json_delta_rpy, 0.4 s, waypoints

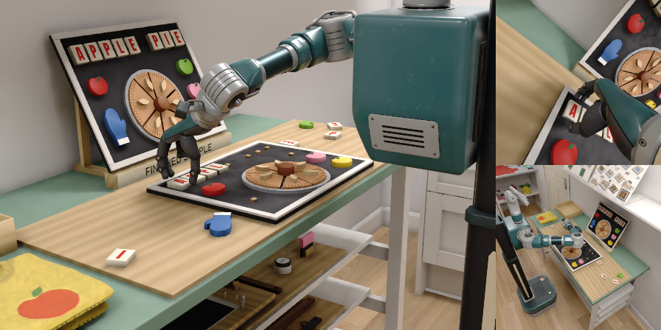R 555 -2 47, 3 -1 -100, 100 0 3, 51, tips 15 14 124, 24 80 125, 6 80 125, -10 41 60, -21 40 54. Base. Camera -315 965 480, 56 -77 -30, -81 -58 -2

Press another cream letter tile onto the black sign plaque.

{"arm": {"position": {"x": -29.6, "y": 0.8, "z": 5.0}, "rotation": {"roll": 0.5, "pitch": 6.6, "yaw": 0.0}, "grip": 0.54, "thumb": {"thumb_x": -0.5, "thumb_y": 0.0, "thumb_z": 0.0}, "index": {"index_x": 0.0, "index_y": 0.9, "index_z": 0.1}, "middle": {"middle_x": 0.0, "middle_y": 0.6, "middle_z": -0.1}, "ring": {"ring_x": 0.0, "ring_y": 0.2, "ring_z": 3.2}, "little": {"little_x": 0.1, "little_y": -0.8, "little_z": 5.2}}, "base": {"forward": 0.0, "left": 0.1, "turn_left": 0.0}}
